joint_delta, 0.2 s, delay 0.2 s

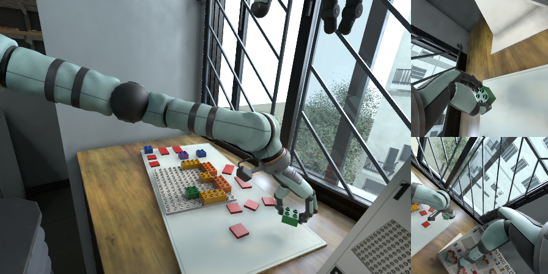R joints 129 79 -79 118 -119 102 -143, 470 -172 402, 0 0 -100, 100 0 0, 81, tips 13 -10 103, 18 89 104, 3 90 105. L joints 83 11 -60 48 74 -58 11, 653 -83 58, 14 11 -98, -59 81 1, 27, tips 13 -20 104, 20 -59 105, 6 -59 105. Torso joints 188. Camera 296 -316 356, 47 82 -33, 88 -48 5

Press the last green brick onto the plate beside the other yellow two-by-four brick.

R499501500501500499500500t500500500 L437688466815423388805484t504466485i498518494m499517493
